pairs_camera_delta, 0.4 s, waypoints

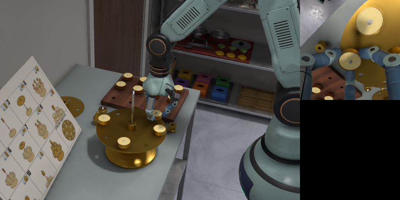R 20 42 1307, -5 82 57, -100 -2 -6, 34, tips 0 -24 146, 21 12 146, -22 13 146. Base. Camera 901, 6 -82 -57

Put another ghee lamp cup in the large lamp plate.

position x=+0 y=+7 z=+5 rotation rx=+0.1 ry=+0.0 rz=+0.4 grip=-14 thumb thumb_x=+0 thumb_y=+9 thumb_z=-3 index index_x=-12 index_y=-7 index_z=-5 middle middle_x=+11 middle_y=-6 middle_z=-4 | base forward=+0 left=+0 turn_left=+0.0
